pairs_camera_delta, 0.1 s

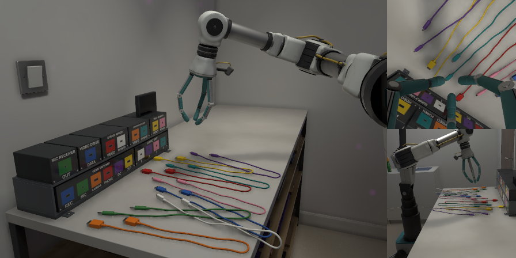R 0 -32 1004, -19 91 37, -34 30 -89, 26, tips 0 -19 200, 17 10 200, -17 10 200. Base. Camera 393, -1 -97 -25

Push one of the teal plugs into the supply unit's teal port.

position x=+0 y=+13 z=+4 rotation rx=+0.2 ry=-0.1 rz=+0.2 grip=+1 thumb thumb_x=+0 thumb_y=+0 thumb_z=+0 index index_x=+0 index_y=+0 index_z=+0 middle middle_x=+0 middle_y=+0 middle_z=+0 | base forward=+0 left=+0 turn_left=+0.0
